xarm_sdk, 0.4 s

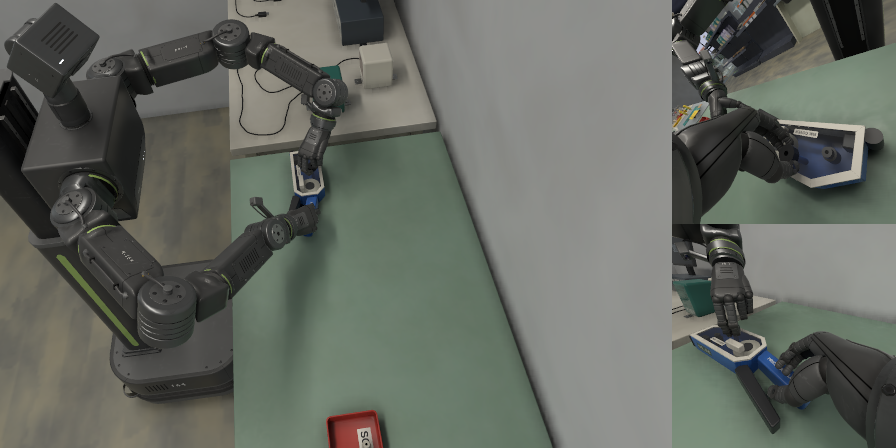R 484 -95 45, -11 63 -77, 97 23 6, 22, tips 13 22 105, 20 57 105, 5 56 105, -8 33 56, -18 33 50. L 526 51 53, 1 0 -100, 63 77 1, 18, tips 13 -23 104, 20 -54 105, 5 -54 105, -8 -36 47, -19 -35 43. Base. Camera 538 -912 1080, 2 60 -80, 99 -12 -6
right.set_servo_cartesian([484.0, -95.4, 45.1, 175.9, -39.7, 106.2])
right.set_gripper_position(235)
right.move_thumb(13.0, 21.9, 104.8)
right.move_index(20.0, 57.1, 105.4)
right.move_middle(5.3, 56.4, 105.2)
right.move_ring(-8.2, 33.4, 55.6)
right.move_little(-17.8, 32.6, 49.8)
left.set_servo_cartesian([525.6, 51.4, 53.1, 179.6, 0.3, 140.6])
left.set_gripper_position(190)
left.move_thumb(12.5, -23.2, 104.5)
left.move_index(20.5, -54.0, 104.9)
left.move_middle(5.0, -53.7, 105.1)
left.move_ring(-8.2, -36.3, 46.9)
left.move_little(-18.6, -35.3, 42.7)
base.move(0.0, 0.0, 0.0)

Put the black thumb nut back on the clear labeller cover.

right.set_servo_cartesian([483.8, -94.8, 38.9, 176.9, -39.5, 105.5])
right.set_gripper_position(267)
right.move_thumb(13.1, 21.2, 104.1)
right.move_index(19.9, 57.8, 105.4)
right.move_middle(3.8, 62.2, 108.2)
right.move_ring(-8.3, 33.3, 55.4)
right.move_little(-18.1, 33.1, 49.3)
left.set_servo_cartesian([526.4, 50.5, 51.4, 179.6, 0.2, 159.4])
left.set_gripper_position(270)
left.move_thumb(12.7, -19.3, 104.5)
left.move_index(20.6, -59.4, 105.1)
left.move_middle(5.0, -59.1, 105.2)
left.move_ring(-8.3, -36.4, 46.7)
left.move_little(-18.3, -35.3, 42.6)
base.move(-0.1, 0.0, 0.0)
